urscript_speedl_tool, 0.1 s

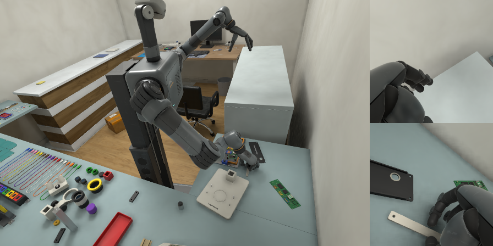R 253 876 728, -7 100 2, 84 7 -54, 6, tips 17 31 108, 25 61 109, 6 46 64, -14 43 56. L 296 352 1209, 0 100 0, -98 0 21, 96, tips 17 13 122, 29 -106 123, 6 -107 125, -18 -107 121. Base. Camera 877, -7 58 81, 99 12 0

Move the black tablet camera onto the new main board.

speedl(in_tool([0.001, -0.011, -0.060, 0.00, 0.00, 0.00]), a=5) # right
rq_move(240) # right
set_thumb([0.000, 0.000, 0.000]) # right
set_index([0.000, 0.000, 0.000]) # right
set_middle([0.000, -0.005, 0.015]) # right
set_ring([0.000, -0.010, 0.020]) # right
speedl(in_tool([0.000, 0.000, 0.000, 0.00, 0.00, 0.00]), a=5) # left
rq_move(0) # left
set_thumb([0.000, 0.000, 0.000]) # left
set_index([0.000, 0.000, 0.000]) # left
set_middle([0.000, 0.000, 0.000]) # left
set_ring([0.000, 0.000, 0.000]) # left
set_base([0.000, 0.000, 0.00])
